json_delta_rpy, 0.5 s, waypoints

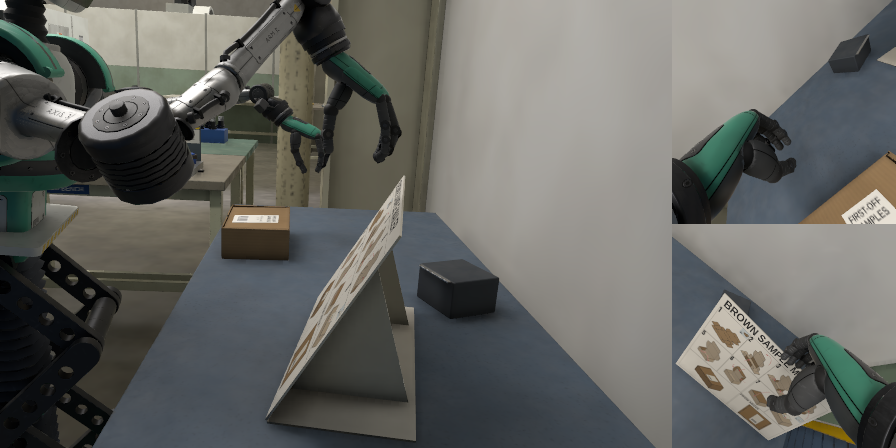R 540 -234 1132, -10 1 -99, 98 -16 -10, 60, tips 15 9 125, 21 84 125, 4 84 126, -13 85 122, -27 87 109. L 582 336 1010, 16 -4 -99, -93 32 -16, 21, tips 15 -29 125, 21 -65 126, 4 -65 126, -13 -65 121, -28 -67 110. Base. Camera 325 -1030 1232, 23 94 -26, 97 -22 6

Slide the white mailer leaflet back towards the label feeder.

{"right": {"position": {"x": -15.0, "y": 2.8, "z": 0.8}, "rotation": {"roll": 0.3, "pitch": 0.1, "yaw": 0.1}, "index": {"index_x": 0.0, "index_y": 0.2, "index_z": 0.0}, "middle": {"middle_x": 0.0, "middle_y": 0.2, "middle_z": 0.0}, "ring": {"ring_x": 0.0, "ring_y": 0.2, "ring_z": 0.0}, "little": {"little_x": 0.1, "little_y": -0.6, "little_z": 0.1}}, "left": {"position": {"x": -0.1, "y": 0.1, "z": 0.8}, "rotation": {"roll": 0.0, "pitch": -0.1, "yaw": 0.0}, "thumb": {"thumb_x": -0.1, "thumb_y": -0.1, "thumb_z": 0.0}, "index": {"index_x": 0.0, "index_y": -0.7, "index_z": 0.0}, "middle": {"middle_x": 0.0, "middle_y": 0.2, "middle_z": -0.1}, "ring": {"ring_x": 0.0, "ring_y": -0.7, "ring_z": 0.1}, "little": {"little_x": 0.1, "little_y": 0.1, "little_z": 0.0}}, "base": {"forward": 0.6, "left": -0.6, "turn_left": 0.0}}
